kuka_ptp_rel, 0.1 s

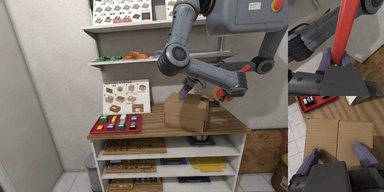R joints 10 5 -78 98 -8 -62 21, 207 215 211, 19 51 -84, 93 -36 0, 93. L joints -41 30 -76 108 45 36 -49, 59 -27 327, 83 -55 -3, -44 -63 -63, 26. Torso joints 743. Base. Camera -661 553 545, 94 -8 -34, -11 -99 -7

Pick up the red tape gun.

R: GRIP(94.0)
L: GRIP(0.0)
